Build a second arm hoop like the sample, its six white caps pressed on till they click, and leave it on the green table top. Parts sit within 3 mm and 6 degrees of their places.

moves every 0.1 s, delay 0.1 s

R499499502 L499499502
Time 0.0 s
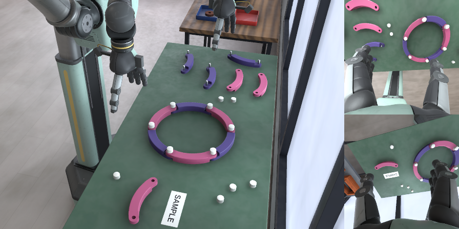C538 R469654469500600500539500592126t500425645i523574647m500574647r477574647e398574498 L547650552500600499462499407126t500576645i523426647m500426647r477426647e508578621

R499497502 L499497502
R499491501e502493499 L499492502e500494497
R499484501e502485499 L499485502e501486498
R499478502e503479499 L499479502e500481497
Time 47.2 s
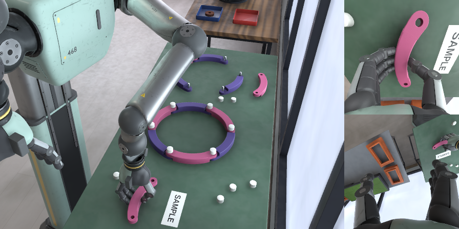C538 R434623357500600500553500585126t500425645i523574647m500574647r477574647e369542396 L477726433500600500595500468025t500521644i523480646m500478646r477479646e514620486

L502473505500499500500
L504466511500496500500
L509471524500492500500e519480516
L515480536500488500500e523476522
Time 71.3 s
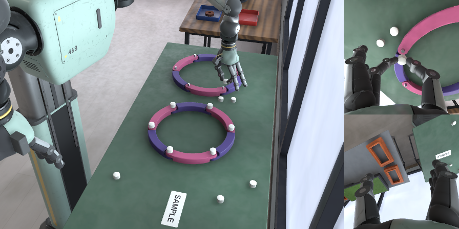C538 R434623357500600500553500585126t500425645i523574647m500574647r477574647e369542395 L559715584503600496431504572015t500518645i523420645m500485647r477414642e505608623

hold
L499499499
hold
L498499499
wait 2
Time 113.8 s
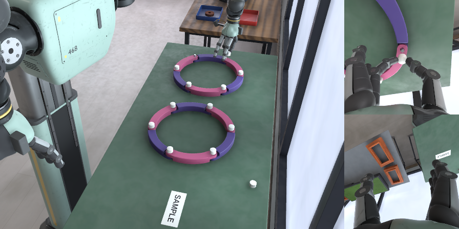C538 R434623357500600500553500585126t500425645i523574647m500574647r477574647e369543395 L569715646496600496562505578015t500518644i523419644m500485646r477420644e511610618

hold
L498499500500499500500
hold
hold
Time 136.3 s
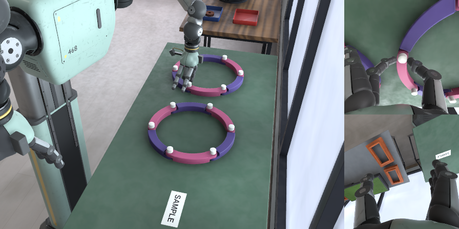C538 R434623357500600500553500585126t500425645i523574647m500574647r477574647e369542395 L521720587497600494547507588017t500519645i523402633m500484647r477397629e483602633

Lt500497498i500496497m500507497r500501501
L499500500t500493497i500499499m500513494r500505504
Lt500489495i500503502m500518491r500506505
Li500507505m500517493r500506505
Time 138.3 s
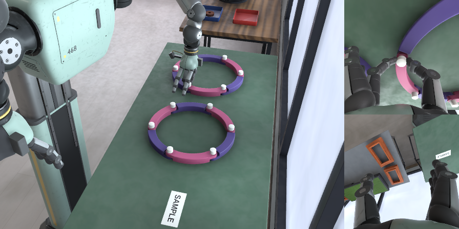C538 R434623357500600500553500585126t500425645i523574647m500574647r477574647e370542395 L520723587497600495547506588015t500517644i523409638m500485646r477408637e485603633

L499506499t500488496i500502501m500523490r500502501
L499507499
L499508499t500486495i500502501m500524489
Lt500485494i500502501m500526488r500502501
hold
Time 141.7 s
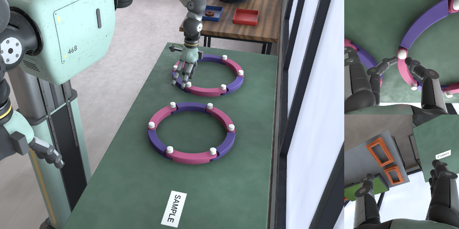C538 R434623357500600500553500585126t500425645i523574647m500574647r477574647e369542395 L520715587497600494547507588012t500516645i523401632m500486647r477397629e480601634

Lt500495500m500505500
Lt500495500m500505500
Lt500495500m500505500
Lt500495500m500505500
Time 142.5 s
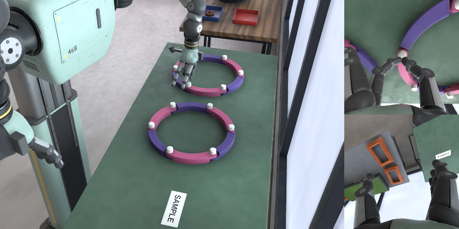C538 R434623357500600500553500585126t500425645i523574647m500574647r477574647e369542395 L520717586496600494547507588000t500507645i523402633m500495646r477399631e482601634

L499511500t500480489i500508506m500530481r500506505
L498511500499500500500t500488493i500510507m500520488r500506505
L498512500t500481489i500507505m500531479r500506505
Lt500477486m500537473r500507505
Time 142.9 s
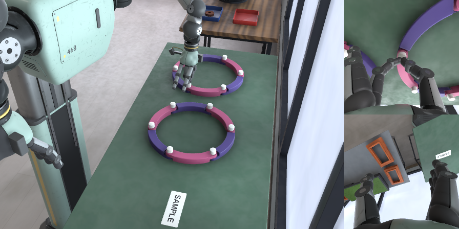C538 R434623357500600500553500585126t500425645i523574647m500574647r477574647e370542395 L520718586498600494547506588000t500506642i523411640m500495645r477406636e483602634

Lr500506504
L498511500i500500499m500537474
Lr500503502
L498506500t500481490i500498498m500532479r500501500
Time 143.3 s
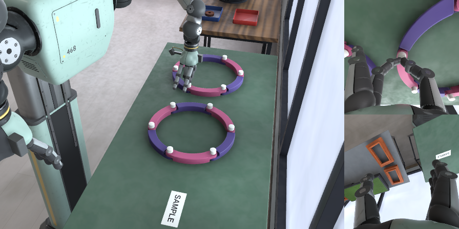C538 R434623357500600500553500585126t500425645i523574647m500574647r477574647e370542395 L520718586498600494547506588000t500505642i523414642m500495645r477412640e483602634

L498496500t500498498i500492495m500511493r500494496
L498490500t500519502i500484488m500484501r500491493
L499488500t500524502i500486490m500474501r500489492
L498490500t500522502m500475502
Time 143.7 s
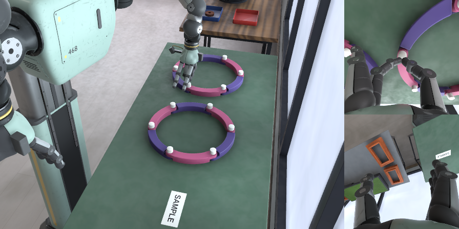C538 R435623357500600500553500585126t500425645i523574647m500574647r477574647e370542395 L520715586497600493547507588013t500516644i523406636m500486645r477406636e481601634

L498492500t500516501r500494495
L499494500t500509500i500496496
L499497500i500496496
Lr500496497
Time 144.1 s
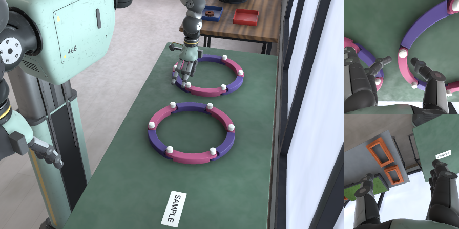C538 R434623357500600500553500585126t500425645i523574647m500574647r477574647e369542395 L520713586497600493547507588044t500531645i523402633m500470646r477403634e480600634

Li500497498
Lr500496496
Li500496496r500497497
L499501500t500499500i500497497m500501500
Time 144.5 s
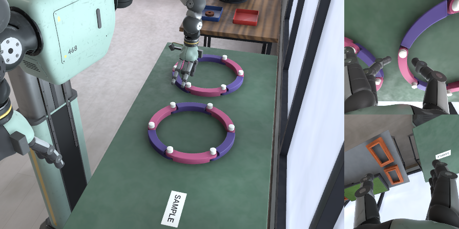C538 R434623357500600500553500585126t500425645i523574647m500574647r477574647e369542395 L520713586497600493547507588045t500532645i523400631m500469646r477399631e479600634

L499507499t500495500m500505500r500498498
L499513499t500492500m500508500e508505498
L500514500t500489500m500511500e508505498
L500512500t500488500m500511500e507505498
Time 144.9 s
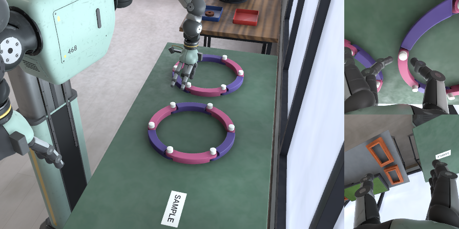C538 R434623357500600500553500585126t500425645i523574647m500574647r477574647e369542395 L520718586497600493547507588033t500526645i523398629m500476646r477398629e482602634

L498507500t500488500m500511500
L499503500t500498500m500503500
Lt500496499i500503503m500507498r500503503
Lt500495497i500506505m500510495r500506505
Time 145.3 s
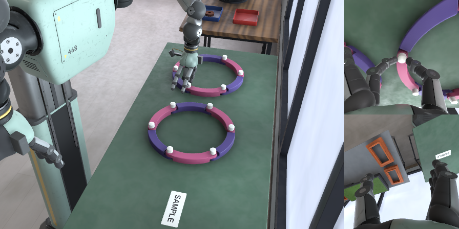C538 R434623357500600500553500585126t500425645i523574647m500574647r477574647e369542395 L520720586497600493547507588018t500519645i523398629m500484646r477398629e483602633

Lt500493497m500511495r500506505
Lt500493498i500506505m500509497r500506505
L499499501t500496499i500506505m500504499r500506505
L499499502i500507505r500507505
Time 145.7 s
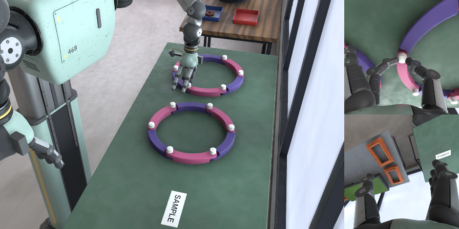C538 R434623357500600500553500585126t500425645i523574647m500574647r477574647e369542395 L520720586497600493547507588014t500517644i523404635m500486645r477405635e483602633

L500500502i500503502m500505499
L500500502i500500499r500503502
Li500501500r500503501
Li500503501r500502501
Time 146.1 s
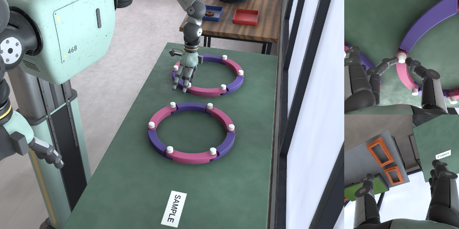C538 R434623357500600500553500585126t500425645i523574647m500574647r477574647e369542395 L520720586497600493547507588014t500517644i523409638m500485646r477412639e483602633

Li500503502
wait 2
L500500501
hold
L500500502
hold
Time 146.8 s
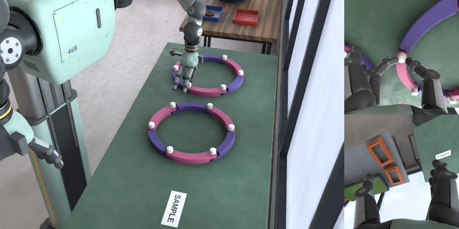C538 R434623357500600500553500585126t500425645i523574647m500574647r477574647e369542395 L520720587497600493547507588014t500517644i523411639m500485646r477412640e483602633

L500500501
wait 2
L499501500t500497499m500504499
Lt500499500m500501500
Lt500501500m500499500
hold
L499498501t500501500m500499500
L500493501t500502500m500499500
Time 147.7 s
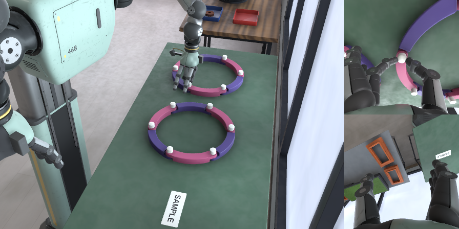C538 R434623357500600500553500585126t500425645i523574647m500574647r477574647e369542395 L521720587497600493547507588016t500518644i523411639m500484646r477412640e483602633

L503488500501497500500t500503500m500497500
L509483499501493500500t500507500i500495497m500492500r500495497
L521483497500484500500t500511501i500491494m500489501r500490493
L534485496500473500500t500512501i500489492m500488501r500489492
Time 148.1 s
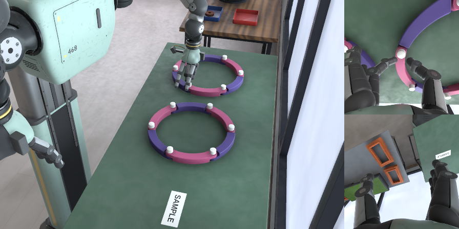C538 R434623357500600500553500585126t500425645i523574647m500574647r477574647e369542395 L524714587497600494540507592024t500522644i523409638m500480646r477410638e483602633

L546491494500464500500i500491493r500491493
L554497493500459500500r500494495
L552501493500461500500i500497497m500497500
L544502494500465500500i500498498r500498498
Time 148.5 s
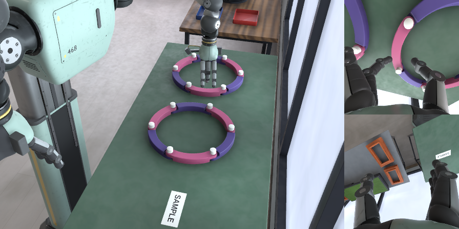C538 R434623357500600500553500585126t500425645i523574647m500574647r477574647e369542395 L545712584501600493486507599044t500532645i523399631m500470647r477399631e496605628

L530502496500475500500
L518502498500485499500r500499499
L507502500500493499500
L501500500
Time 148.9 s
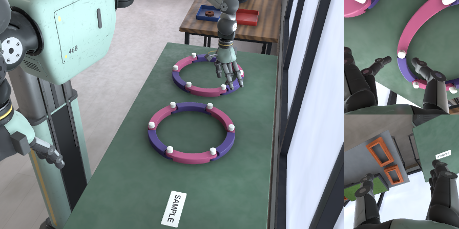C538 R434623357500600500553500585126t500425645i523574647m500574647r477574647e369542395 L558713583503600494455507589046t500532645i523398629m500469647r477398629e503607624

hold
hold
L499507499500500500500t500498500m500502500
L499514498t500494500m500505500
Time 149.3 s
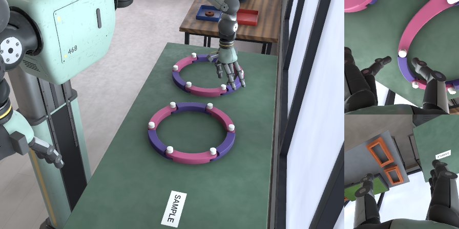C538 R434623357500600500553500585126t500425645i523574647m500574647r477574647e369542395 L558713583503600494454507588046t500532645i523398629m500469647r477398629e503607624

L499515499t500491500m500509500
L499512499t500488500m500511500
L498507500t500487500m500512500
L498502500t500488500m500512500
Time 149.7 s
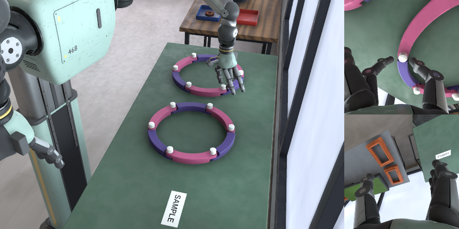C538 R434623357500600500553500585126t500425645i523574647m500574647r477574647e369542395 L558720582503600494454507588028t500524645i523398629m500478647r477398629e505608623

L499500500t500496499i500501501m500505499r500501501
Lt500495497i500505505m500508496r500503503
Lt500493496i500506505m500512494r500506505
Li500506505r500506505
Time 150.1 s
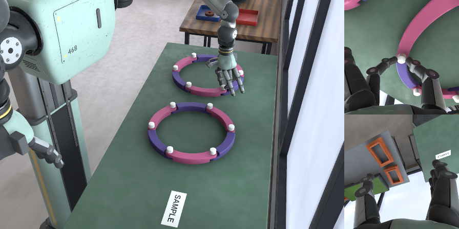C538 R434623357500600500553500585126t500425645i523574647m500574647r477574647e369542395 L558720582503600494454507588016t500518645i523400631m500484646r477399630e505608623

Lt500491497i500506505m500511496r500506505
L499499499i500506505r500506505
Li500507505r500507505
L498499499t500495499i500505503m500506499r500507504
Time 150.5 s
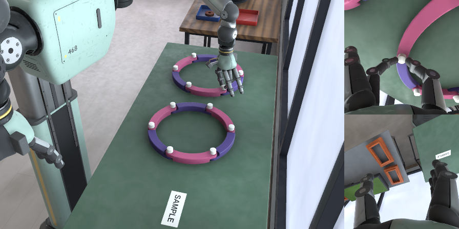C538 R434623357500600500553500585126t500425645i523574647m500574647r477574647e369542395 L558720582503600494454507588015t500517644i523406637m500485645r477406636e505608623

Li500501500r500504503
Li500500499r500503502
Li500502501m500507498
Lr500499499
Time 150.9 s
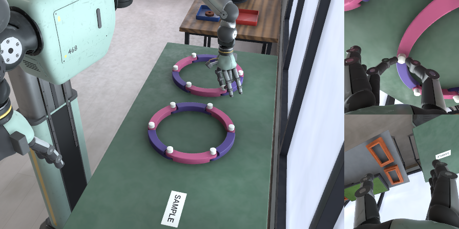C538 R434623357500600500553500585126t500425645i523574647m500574647r477574647e369542395 L558720582503600494454507588016t500517645i523411639m500484646r477412640e505608623

hold
Lr500499499
L498500501
hold
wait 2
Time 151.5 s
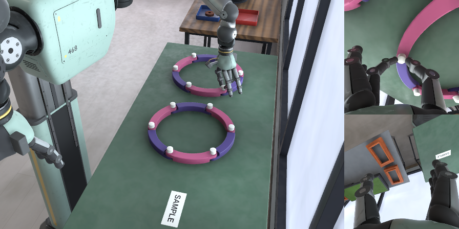C538 R434623357500600500553500585126t500425645i523574647m500574647r477574647e369542395 L557720582503600494454507589016t500517645i523412640m500484646r477411640e505608623

Li500499499
L498499501
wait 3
L499500500t500498499m500504499
L499501500t500501500m500501500
Lm500499500
hold
L499497501t500501500m500499500
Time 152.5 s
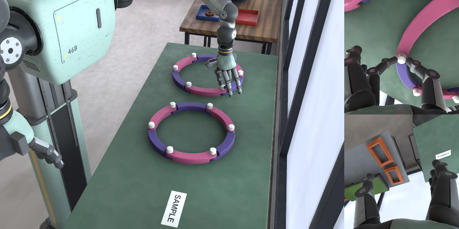C538 R434623357500600500553500585126t500425645i523574647m500574647r477574647e369542395 L557720582503600494454507588018t500518645i523412639m500483646r477411640e505608623

L499492500m500499500
L497485499t500506500i500499500m500495500r500499499
L493479499t500509500i500493495m500491500r500493495
L485472496501500500500t500512500i500490493m500489500r500490493
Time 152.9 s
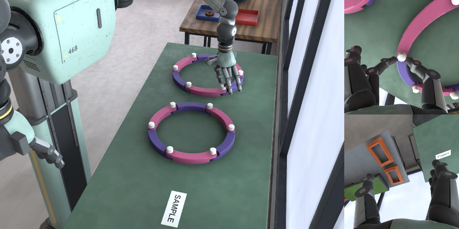C538 R435623357500600500553500585126t500425645i523574647m500574647r477574647e369542395 L556715582503600494454507588026t500522645i523410638m500479646r477410639e502606625

L476467493502500501500t500512500i500490492m500488500r500490493e485498509
L469464491503500501500t500513500i500492494m500488500r500492494e484499509
L464465490503500501500t500513500i500495496m500488500r500495496e484499508
L465469490503500502500t500513500m500488500e488496507
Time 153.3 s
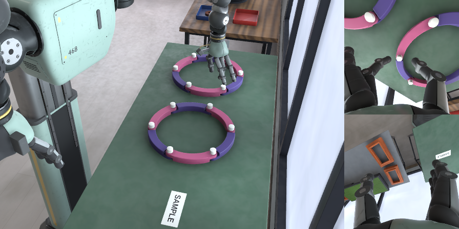C538 R434623357500600500553500585126t500425645i523574647m500574647r477574647e369542395 L543700578502600497454503589053t500536645i523399630m500465647r477400631e494605629

Re501500499 L469473491t500509500i500498499m500492500r500498498e493492503
L478481494502500502500e497493502
L487489496e500495500
L494494498
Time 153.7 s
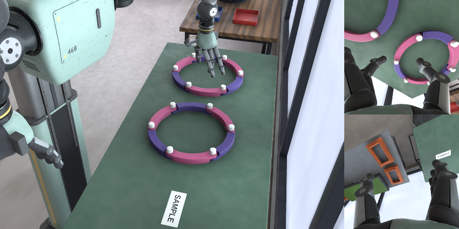C538 R434623357500600500553500585126t500425645i523574647m500574647r477574647e369543395 L534691575501600500454500589068t500544645i523397629m500458647r477398629e492602630

hold
hold
hold
hold
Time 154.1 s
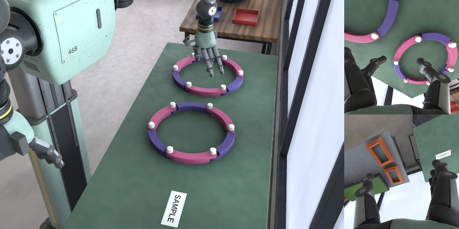C538 R434623357500600500553500585126t500425645i523574647m500574647r477574647e369543395 L533691575500600500454500589069t500544645i523397629m500458647r477398629e491602630

hold
hold
hold
hold
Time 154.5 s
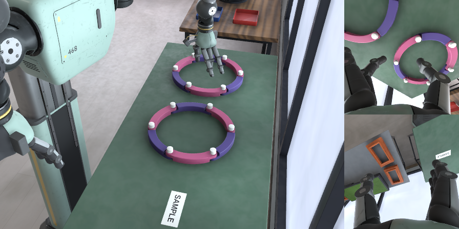C538 R434623357500600500553500585126t500425645i523574647m500574647r477574647e369543395 L533691575500600500454500589069t500544645i523397629m500458647r477398629e492602630

hold
hold
hold
hold
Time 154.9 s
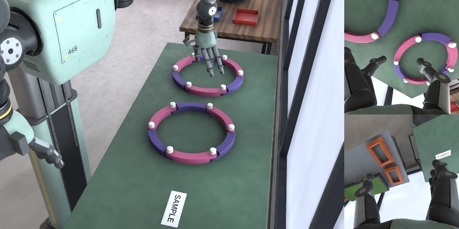C538 R434623357500600500553500585126t500425645i523574647m500574647r477574647e369543395 L533691575500600500454500589069t500544645i523397629m500458647r477398629e492602630

done
